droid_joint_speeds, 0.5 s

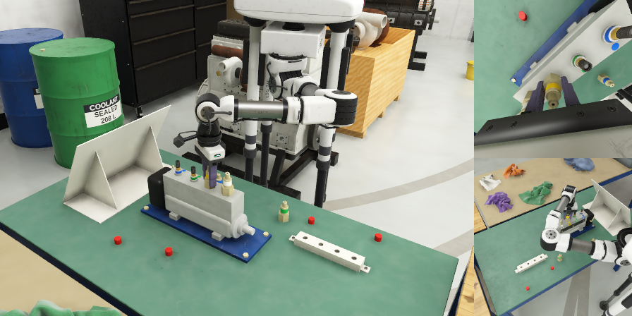R joints -41 96 86 112 82 91 -26, 680 -124 182, 0 0 -100, -71 -70 0, 32. Torso joints 669. Base. Camera 1612 250 809, -83 -26 -48, -30 95 1

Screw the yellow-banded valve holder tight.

[0.01, -0.09, -0.06, 0.00, 0.07, 0.09, 2.01, 1.00, 0.002, 0.000, 0.000, 0.000]
